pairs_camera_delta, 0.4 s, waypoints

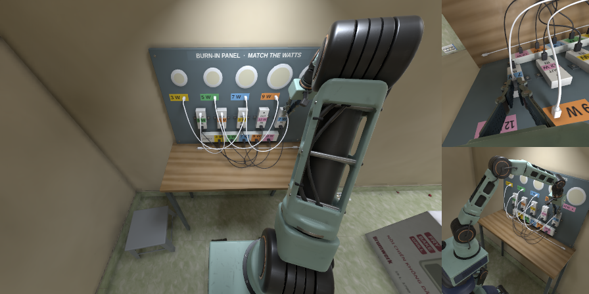R 336 -180 746, -1 37 93, -100 1 -2, 11. Base. Camera 684, 0 -69 -72

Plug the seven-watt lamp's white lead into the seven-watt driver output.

position x=-2 y=+0 z=-1 grip=+10 | base forward=+0 left=+0 turn_left=+0.0
